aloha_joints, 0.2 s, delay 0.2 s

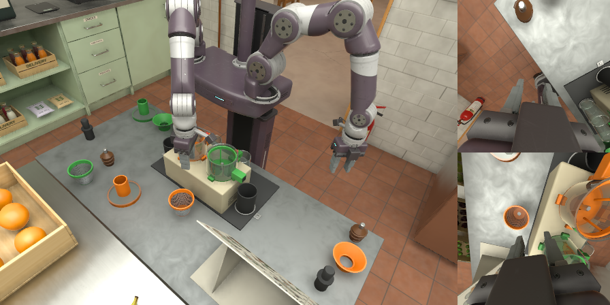R joints -46 40 26 75 1 40 105, 373 142 212, -2 0 -100, -87 -50 2, 42. L joints 97 23 36 103 0 18 -50, 21 525 198, 0 1 -100, 73 -68 0, 42. Torso joints 825. Base. Camera 813 687 903, -56 -47 -68, -67 74 4
[1.689, 0.397, 0.621, 1.796, 0.004, 0.319, -0.868, 0.44, -0.805, 0.691, 0.454, 1.314, 0.018, 0.697, 1.839, 0.45, 0.825, 0.000, 0.000, 0.000]

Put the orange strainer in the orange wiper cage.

[1.689, 0.396, 0.622, 1.797, 0.002, 0.318, -0.867, 0.44, -0.752, 1.021, 0.381, 1.034, 0.007, 0.714, 1.625, 0.45, 0.825, 0.000, 0.000, 0.000]
